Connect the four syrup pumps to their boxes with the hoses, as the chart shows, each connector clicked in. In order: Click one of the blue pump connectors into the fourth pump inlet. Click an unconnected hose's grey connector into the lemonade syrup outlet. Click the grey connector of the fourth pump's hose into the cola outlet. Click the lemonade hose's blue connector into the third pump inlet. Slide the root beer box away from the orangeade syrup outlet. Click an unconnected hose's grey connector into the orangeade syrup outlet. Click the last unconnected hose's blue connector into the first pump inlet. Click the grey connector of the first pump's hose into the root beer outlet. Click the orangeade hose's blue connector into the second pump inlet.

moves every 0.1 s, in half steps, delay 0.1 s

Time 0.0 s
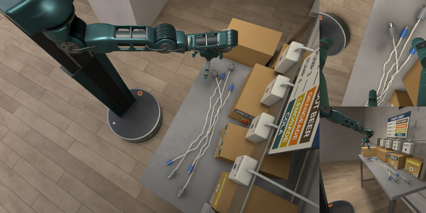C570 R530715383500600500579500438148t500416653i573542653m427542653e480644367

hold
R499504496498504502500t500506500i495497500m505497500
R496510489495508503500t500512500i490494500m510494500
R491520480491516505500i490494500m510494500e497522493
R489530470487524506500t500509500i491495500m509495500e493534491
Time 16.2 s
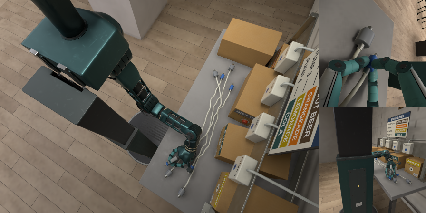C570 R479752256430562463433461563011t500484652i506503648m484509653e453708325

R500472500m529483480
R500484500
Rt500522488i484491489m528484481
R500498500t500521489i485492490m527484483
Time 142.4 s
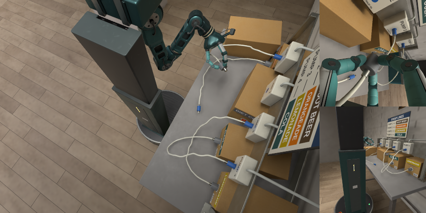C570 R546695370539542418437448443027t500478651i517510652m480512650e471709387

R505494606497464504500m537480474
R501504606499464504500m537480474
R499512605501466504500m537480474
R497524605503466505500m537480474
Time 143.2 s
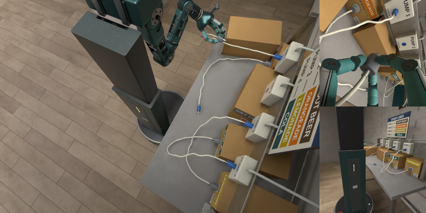C570 R547702415570545445474444421027t500478651i517510652m480512650e472709393

R501570583506478503500m537481474
R504574580508480501500m537481474
R506576576508480499500i463478466m537481474
R507578572509480497500i463478466m537481474
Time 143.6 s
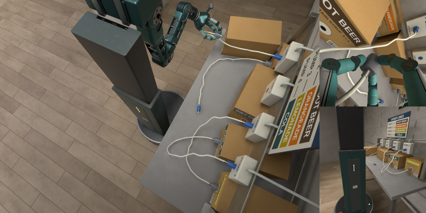C570 R548717433577548458487448416027t500478651i517510652m480512650e470709392

R505582570511480498500i463478466m537481474
R504584565511482498500i463478466m537481474
R509582558510482500500i463478466m537481474
R520572542508486499500i463478466m537481474
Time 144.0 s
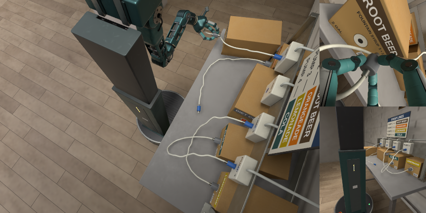C570 R550735448583548471497453412027t500478651i516510652m480512650e469709392

R526554524508490501500i463478466m537481474
R529530507i463478466m537481474
R523512498502496500500i463478467m536481475
R513502496t501525487i469481475m531485482
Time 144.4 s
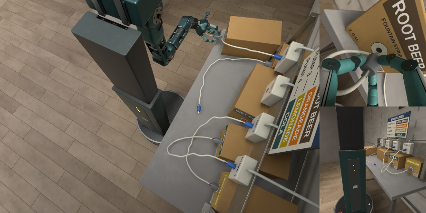C570 R555744452584549478502456410027t500478651i516510652m480512650e470709394

Rt501522489i472483479m527487486
Ri472483478m527487485
R500500500i472483479m527487485
R500500500498500502500i472483479m528487485
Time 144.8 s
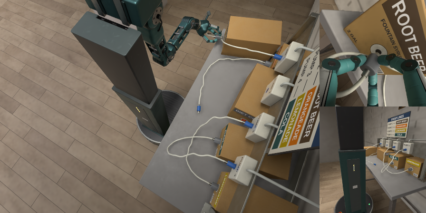C570 R556744452584549479503456410027t500478651i517510652m479512651e471709393

R500500502489500502500i472483479m528487485
R501500504479500505500t501522489i472483479m528487485
R501500504470500507500t501522489i472483479m528487485
R501502504464500508500t501522489i472483478m528487485
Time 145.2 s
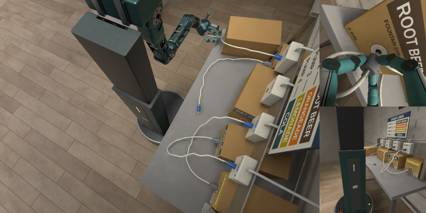C570 R556744452583549474504447415027t500478651i517510652m479512651e472708396

R501502506462500508500t501522489i472483478m528487485
R501500506464500508500t501522489i472483478m528487485
R501500504464500508500t501522489i472482478m528487485
R501502504464500510500t501522489i472482478m528487485
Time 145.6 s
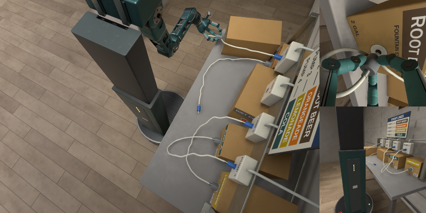C570 R556745453580545461508427432027t500478651i517510652m479512651e477706405

R501502504462502510500t501522489i472482478m528487485
R501502504464502508500t501523488i471482477m529487484
R501500504468500507500t501522489i472482478m528488485
R499500504472500508500t501522489i472482478m528488485
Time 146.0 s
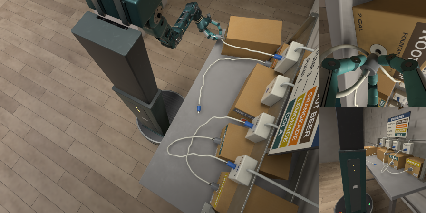C570 R556745453577538449513412453027t500478651i517510652m479512651e482701416

R500500502479500505500t501522489i472482478m528488485
R500502500487500504500t501522489i472482478m528488485
Rt501522489i472482478m528488485
R500500500498500502500t501522489i472482478m528488485
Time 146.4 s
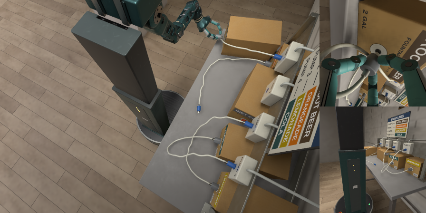C570 R556745453576534445516408466027t500478651i517510652m479512651e484698422

Rt501522489i472482478m528488485
R500500500500500500500t501522489i472482478m528488485
R498500498t501522489i472482478m528488485
R491504493t501522489i472482478m528488485
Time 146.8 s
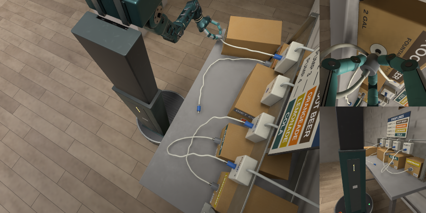C570 R556745453576534444516407466027t500478651i517510652m479512651e485697422

R480510487t501522489i472482478m528488485
R465520478t501522489i472482478m528488485
R452526470t501522489i472482478m528488485
R443530465t501522489i472482477m528488485
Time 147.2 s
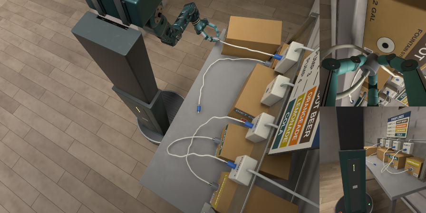C570 R551748450576534444517407466027t500478651i517510652m479512651e482700419

R441532462t501522489i472482477m528488485
R443530465t501522489i471482477m528488485
R450526468t500523489i473484481m528484483
R465520476500500500500
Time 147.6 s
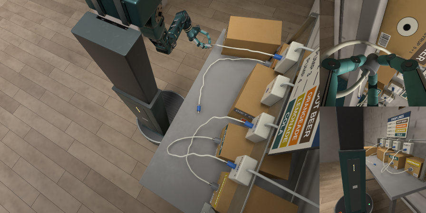C570 R538754443576534445516407466027t500477651i517510652m479512651e474705409

R478512486
hold
R498502500
hold
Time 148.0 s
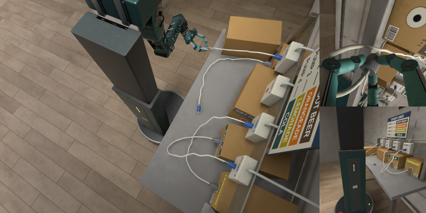C570 R535756440576534445516407466027t500477651i517510652m480512651e472707405

hold
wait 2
R499494496496494501500
R500490490491486503500
R503486484487480504500
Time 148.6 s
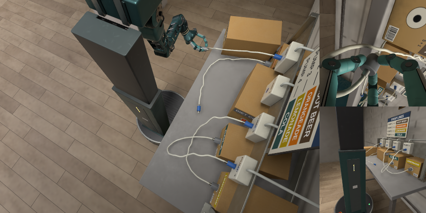C570 R535756440577533445517407467027t500477651i517510652m480512651e472707405

R503484478485478504500
R506482477483476503500
R506482475481474503500
R508482473480474501500
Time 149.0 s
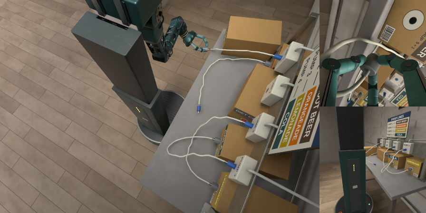C570 R536753436584531455524405480027t500477651i517510652m480512651e469708397

R508482473482474501500
R508482475482476499500
R506482477484478499500
R505486481486480500500
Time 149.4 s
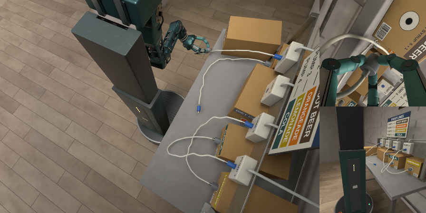C570 R537749431591527468527404498027t500477651i517510652m480512651e466710388

R504488485488484498500
R503494492
hold
R502500500500500500500
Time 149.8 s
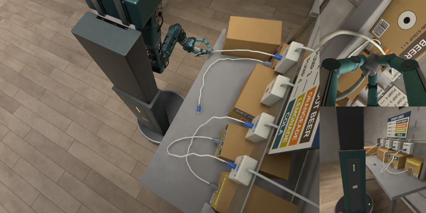C570 R538746428594524476526404509027t500477651i517510652m480512651e463710382

hold
hold
R507498509502504500500
R513498520506510501500
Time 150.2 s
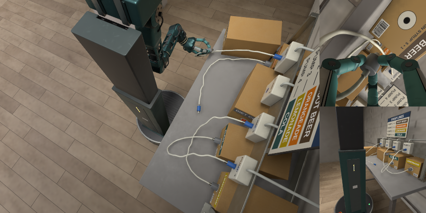C570 R539746428594524476526404509027t500477651i517510652m480512651e463710382

R520498529510516502500
R523498536512518500500
R524498540514520500500
R526496543516520501500
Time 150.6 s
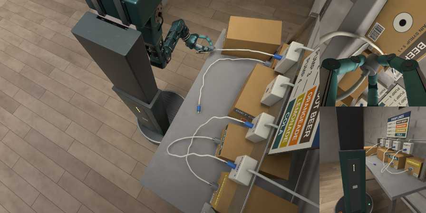C570 R542746433591525468527404500027t500477651i517510652m480512651e467709391

R529496545516522501500
R529496545516524501500
R529496545516522499500
R529498545517522497500
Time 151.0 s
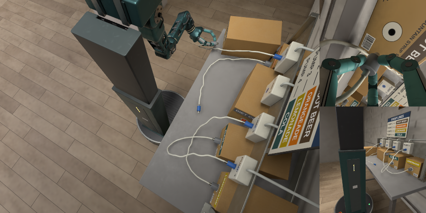C570 R548745442585529457525404485027t500477651i517510652m480512651e474706405

R528498541514520498500
R525498536514518498500
R522498530512514498500
R518498525509512497500
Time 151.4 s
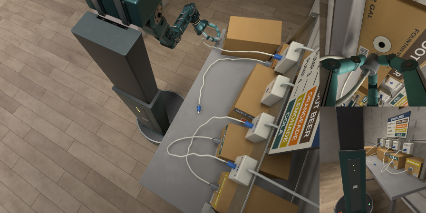C570 R554745450579533448520406471027t500477651i517510652m480512651e482701417

R510498516504506499500
hold
hold
hold
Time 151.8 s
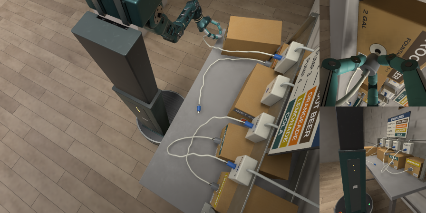C570 R556745454576534445517407466027t500477651i517510652m480512651e485698422

hold
R500502498
R502504498
R503506496500502500500
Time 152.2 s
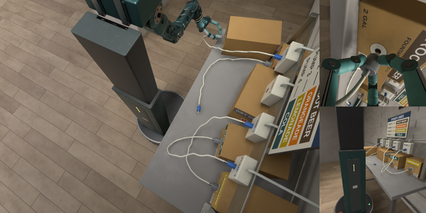C570 R556745453576534445517407466027t500477651i517510652m480512651e484698422

R507504497
R509502497
R511500498
R511500498
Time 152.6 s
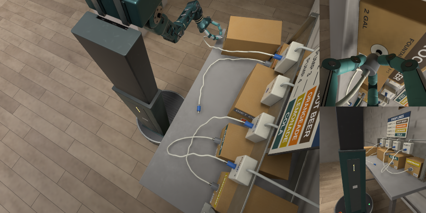C570 R557746453576534444517407466027t500477651i517510652m480512651e485697422

R511500498
R511500498
R512500498
R513500496
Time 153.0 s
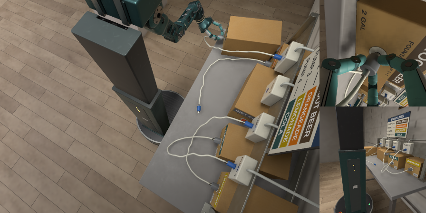C570 R559746452576534444517407466027t500477651i517510652m479512651e486697422

R513500494t500526486i469482476m531482479
R515500494t500529483i466480472m535480475
R519502495t500532481i463479468m538478471
R519502493
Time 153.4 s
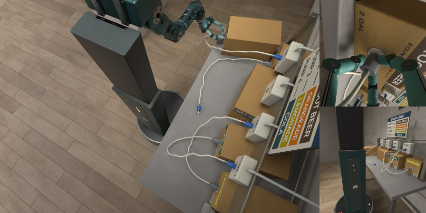C570 R560745452576534444517407466027t500478651i516509652m480512651e487697422

R517502493
R521502493
R524502492
R528502490
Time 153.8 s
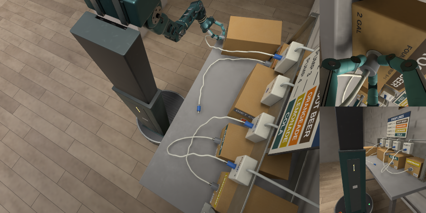C570 R562745452576534444517407466026t500478651i516509652m480512650e488696423

R532502489
R532502489
R532502487
R536504488
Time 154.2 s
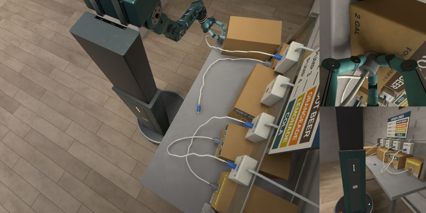C570 R563745452576534444517407466026t500477651i515509651m480512650e489696423

R537504486
hold
R509504497500500502500i467481472m536479473 B500500500
hold
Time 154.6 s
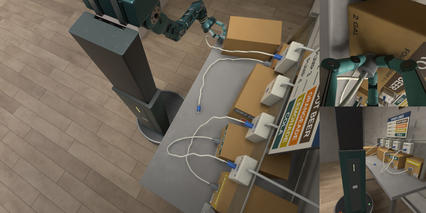C570 R564745452577533445517407467024t500477651i513507650m480511650e489696423

hold
hold
R511504498
hold
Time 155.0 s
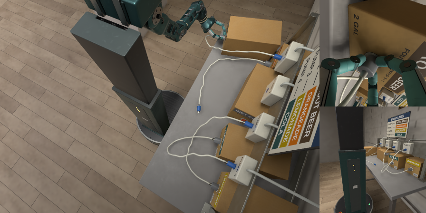C570 R564745452577533445517407467024t500477651i513508650m480511650e489696423

R506504499
R500504500
R496504501
hold
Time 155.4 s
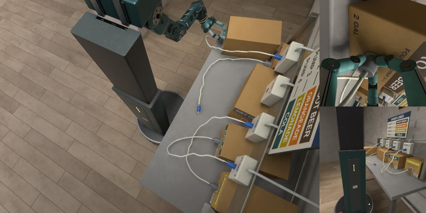C570 R564745452577533445517407467024t500477651i513508650m480511650e488696423

Ri467481470
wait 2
R498504500t500518492i481489487m521488489
R500504500t500500501i500500501m501500500
Rt500499500i501501500m499500500
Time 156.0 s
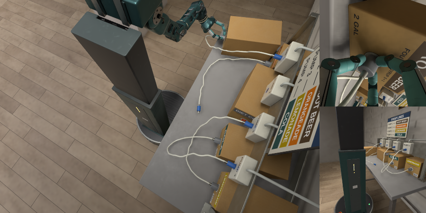C570 R563745452577533445517407467025t500476652i513508650m480511650e488696423

R502504500t500499500i502501500m499500500
Rt500498499i502501500m499500500
R498502502t500498499i503502500m499501499
R490494511t500492500i513508502m494504501
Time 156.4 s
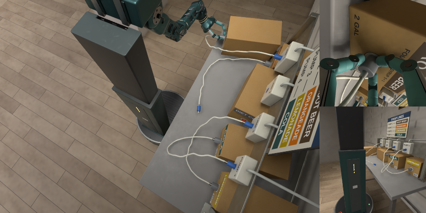C570 R563745452576534445517407467029t500474652i514508650m477513651e488696423

R483482520502502500500t500494501i515509502m492505501
R474458520507510497500i511507502
R468440509511518494500t500502501i501501501m501500501
R472438483516524490500t500505500
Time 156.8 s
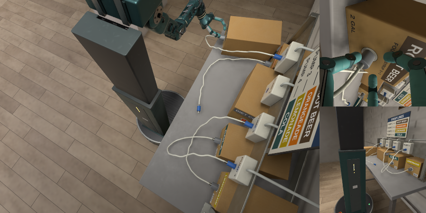C570 R559739455574535443514408463050t500468652i528516652m470517652e487695425

R479448456518528489500i496498500
R480462434516530488500m504498500
R480474424516530488500t500505498i493496497m506497498
R478488411516532486500t500500501i499500500m502499500
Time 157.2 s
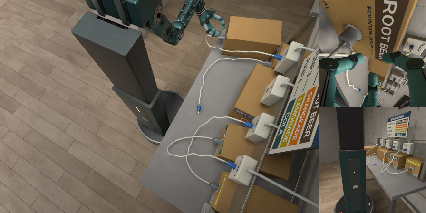C570 R554729445565537433499413451040t500472652i524514653m474515652e484699419

R477500403514532486500t500499500
R476508399512532488500
R478510399512532488500t500499500
R478512399512532488500
